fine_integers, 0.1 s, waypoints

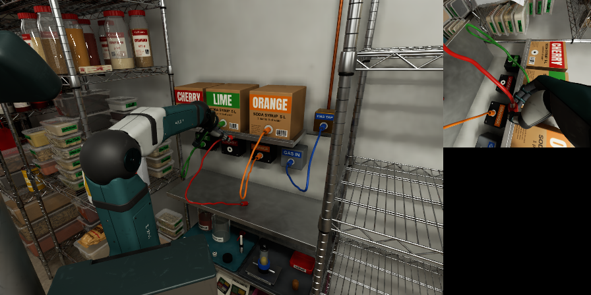R 458 -316 1196, 13 -73 -67, 99 13 5, 15, tips 14 33 124, 23 63 125, 7 64 125. Base. Camera -401 -65 1513, 90 -24 -37, -28 -96 -4
45781,-31577,119645,16057,17853,-6603,1527,1412,3322,12353,2320,6296,12509,651,6403,12527,0,0,0

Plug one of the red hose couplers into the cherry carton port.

45759,-31635,123281,15961,17507,-6402,151,1465,5084,11753,2278,5617,12310,568,5264,12077,9,0,-4
